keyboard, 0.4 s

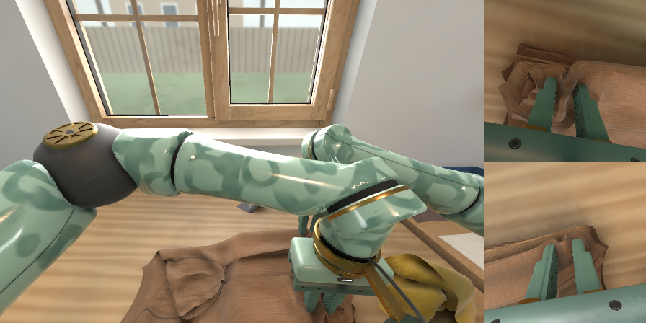R 159 317 280, 0 100 0, 100 0 -1, 17. L 125 319 136, 0 100 0, -100 0 6, 21. Base. Head 0 26. Camera 1161, 0 44 90, 100 0 0

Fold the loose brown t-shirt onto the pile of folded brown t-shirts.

R> a1 z9 L> a1 w1 z13
